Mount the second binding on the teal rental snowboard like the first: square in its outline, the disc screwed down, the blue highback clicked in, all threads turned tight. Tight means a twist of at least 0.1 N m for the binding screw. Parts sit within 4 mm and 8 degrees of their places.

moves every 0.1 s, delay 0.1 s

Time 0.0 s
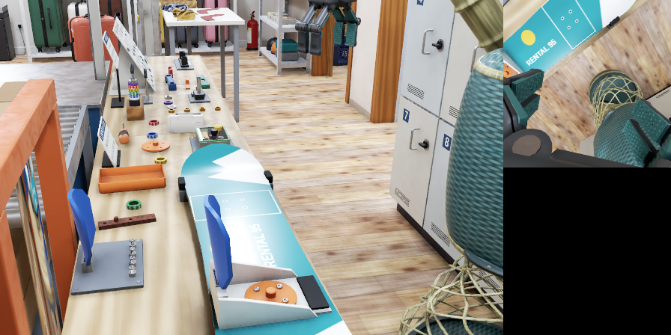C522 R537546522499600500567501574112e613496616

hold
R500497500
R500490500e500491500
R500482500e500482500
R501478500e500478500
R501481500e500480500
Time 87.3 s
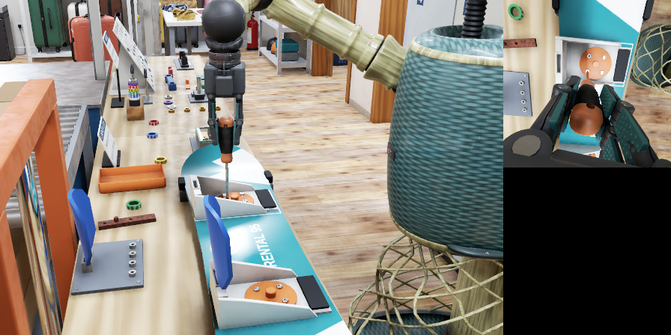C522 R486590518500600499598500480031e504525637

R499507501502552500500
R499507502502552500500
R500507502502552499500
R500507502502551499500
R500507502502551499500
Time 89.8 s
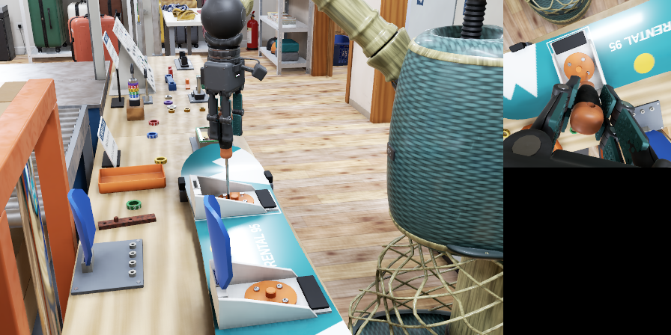C522 R486588520500600500476500403031e516506633

R501500500499449500500
R501500500499449499500
R500500500500448499500
R500500499500448500500
R501500499500449500500
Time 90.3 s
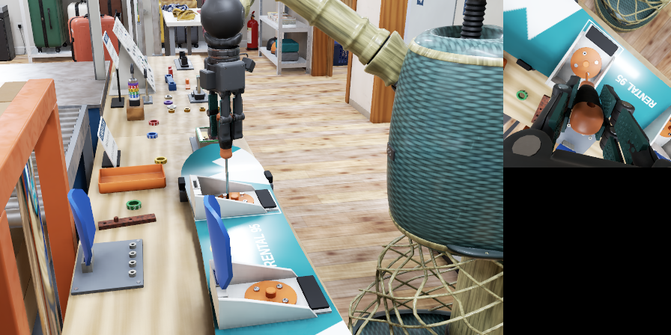C522 R486588520500600500567500426031e508519637

R501500500500448499500e486526505
R500500500499449499500
R500501500499449499500
R500500500500448500500
R500500499500448500500
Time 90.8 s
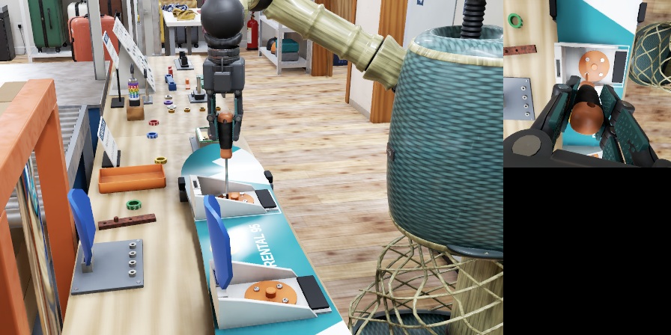C522 R486588520501600500599499514031e501532639

R500500499500449500500
R501500500500448500500e490523501
R501500500499448499500
R500500500500448499500
R500500500500448500500
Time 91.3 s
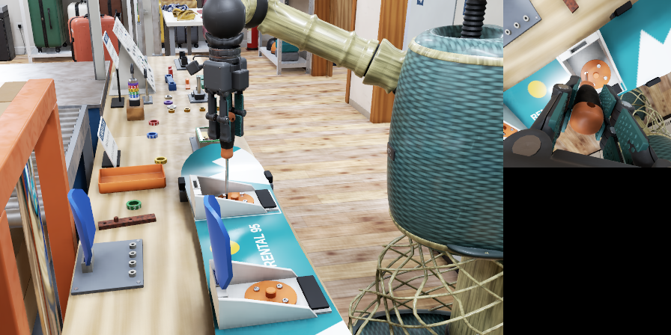C522 R486588520500600500543500590031e496543639

R501500499500449500500
R501500500500452500500
R500500500500470500500
hold
R501500499500499500500
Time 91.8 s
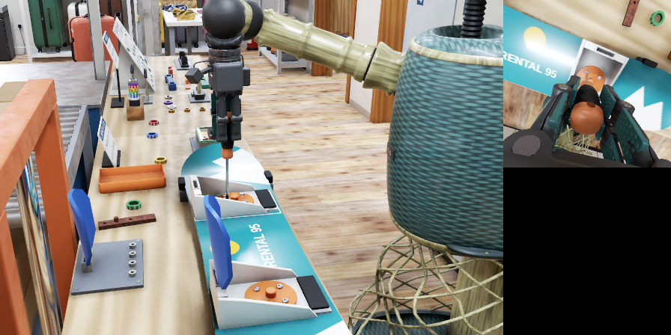C522 R486588520500600500469500595031e494549638

hold
R500500500
hold
R500500500
R501502500
R501505500e498507500
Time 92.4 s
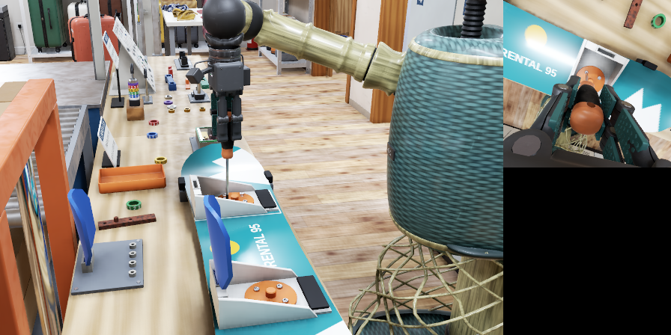C522 R486588520500600500469500595031e494549638

R501508500e498508500
R501508499500511500500
R501505499500532500500
R501505499501547500500
R500505498501552500500e504487500
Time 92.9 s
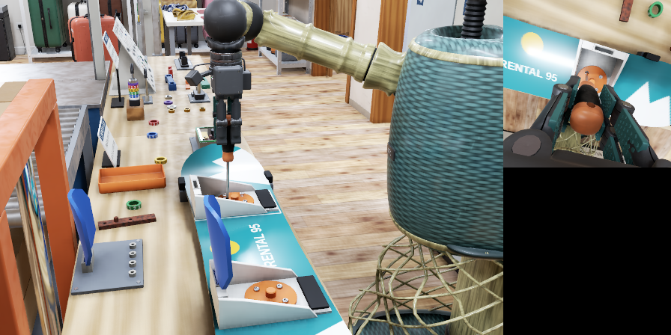C522 R487590520500600500500500600031e495546639

R500505498501553500500e505485500
R500505499500553500500e506483500
R500505499500552500500
R499505499501552500500
R499505499501553500500
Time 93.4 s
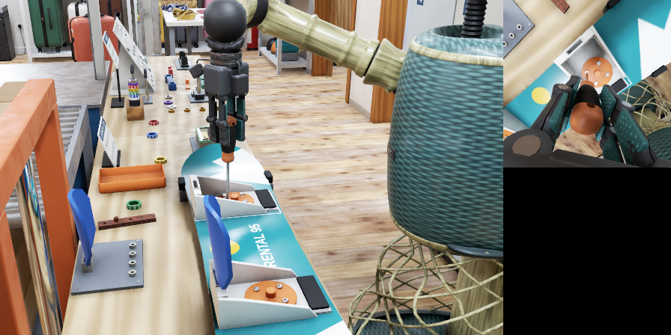C522 R487590519500600499577500563031e498539639

R499505500501553500500
R499505500501553500500e508482496
R499505500502553500500e509481496
R500505500502552500500e510478495
R500505500502553500500e511477495
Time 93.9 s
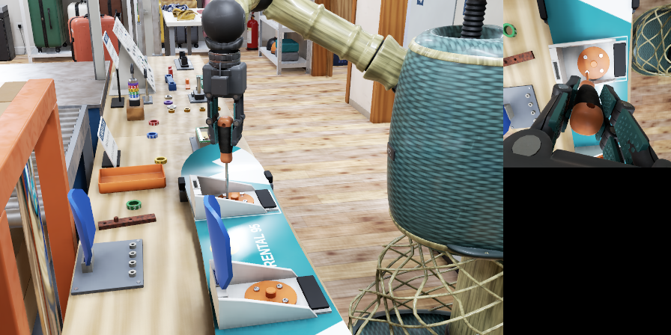C522 R486590519500600499595500470030e503528638

R500505501501553500500
R500505500501553499500
R500505500502553499500
R501505500502553499500
R501505500501552499500
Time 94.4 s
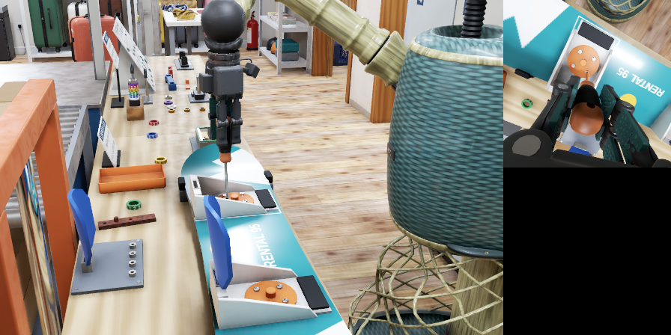C522 R485590519499600499518499402031e512511634

R501505501501552499500e515478490
R500505500501552499500e516478488
R501505500501553499500e518475486
R501505500501553500500e520474484
R501505500501553500500
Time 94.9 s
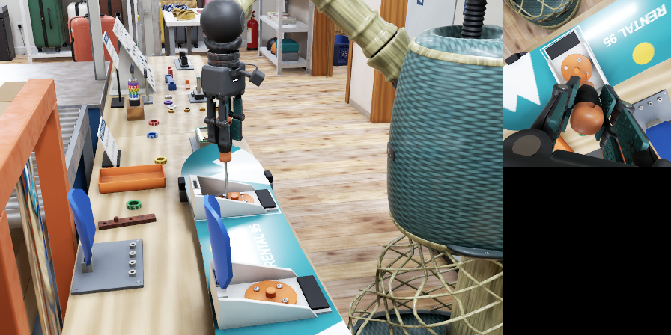C522 R486590519500600499428499431031e522497628

R500505500501553500500
R501505500501553500500
R501505500501541500500
R501505501501520500500
R500505501
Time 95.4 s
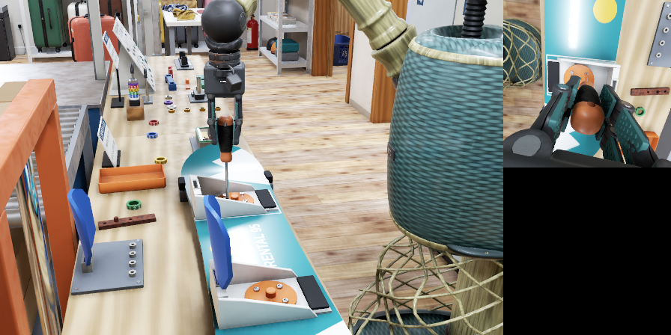C522 R486590519499600499400499509031e533486620

hold
hold
R500499500501496499500
R500494500501489499500
R500494500501473499500
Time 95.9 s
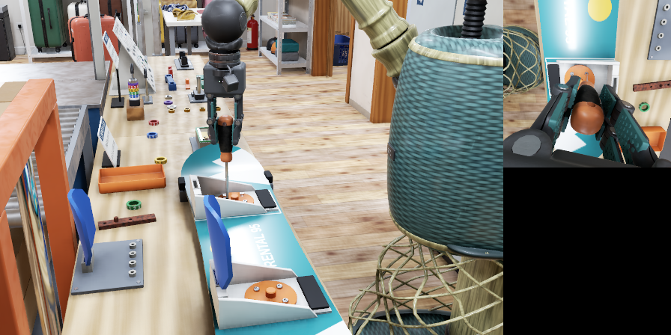C522 R486589519500600500400500505031e532487621

R501496500500457500500
R500499500499450500500
R500500500499449500500
R500500500500449499500
R500500500500449499500
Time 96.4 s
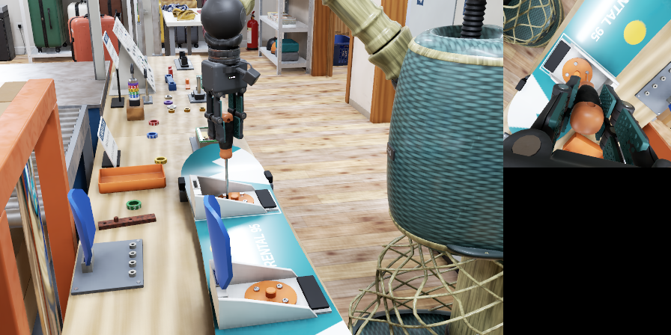C522 R486588520500600500429500430030e520500630

R500500499500448500500
R500500500499448500500
R501500500499448499500e481529511
R501500500500448499500
R500500500500449500500
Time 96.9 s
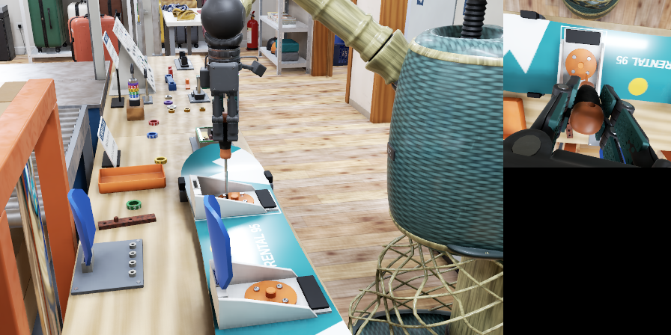C522 R486588520500600500510500400030e512512635

R500500499500449500500
R500500500500448500500
R500500500500448499500e486526505
R500500500499448499500
R500500500499449500500
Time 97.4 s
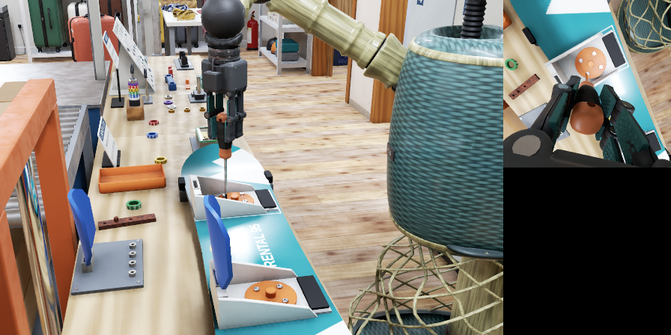C522 R486588520500600500588500452030e504525638

R501500500500449500500
R501500499500448500500
R500500499500448500500e490522499
R500500500500449500500
R500500500500448499500
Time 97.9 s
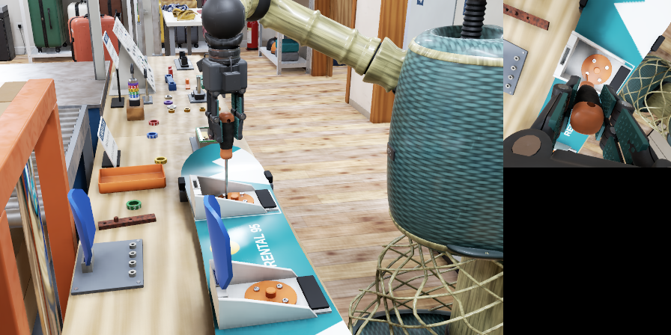C522 R486588520500600500583500555030e498539639

R500500500500448500500
R500500500500448500500e492521497
R500500500500452500500
R500500500500471500500
R501500499500490500500
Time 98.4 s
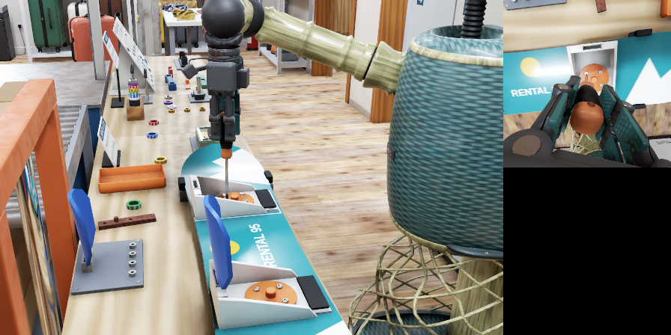C522 R486588520500600500507500600030e495548638

hold
hold
R501500500
R502501500
hold
